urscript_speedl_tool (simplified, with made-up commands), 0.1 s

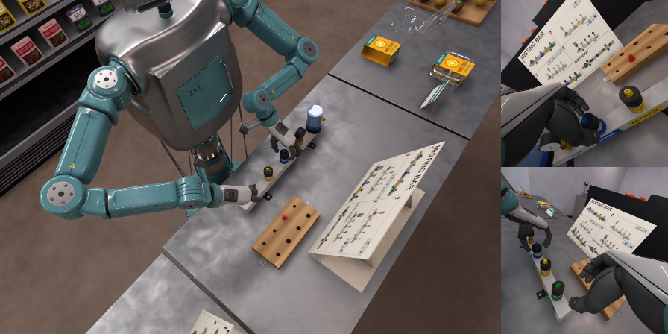R -102 891 449, 6 91 40, 99 0 -15, 42, tips 15 18 125, 22 75 126, 4 76 125. L 33 953 636, 0 100 0, -85 0 52, 44, tips 15 -17 125, 21 -76 126, 4 -76 126. Base. Camera 1049, -8 85 52, 100 9 0

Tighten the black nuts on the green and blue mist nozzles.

right: speedl(in_tool([0.018, 0.013, 0.015, 0.48, -0.13, -1.22]), a=5)
right: rq_move(143)
right: set_thumb([0.000, 0.000, 0.000])
right: set_index([0.000, 0.000, 0.000])
right: set_middle([0.000, 0.000, 0.000])
left: speedl(in_tool([0.000, 0.002, 0.005, 0.00, 0.00, 0.00]), a=5)
left: rq_move(137)
left: set_thumb([0.000, 0.000, 0.000])
left: set_index([0.000, 0.000, 0.000])
left: set_middle([0.000, 0.000, 0.000])
set_base([0.000, 0.000, 0.00])
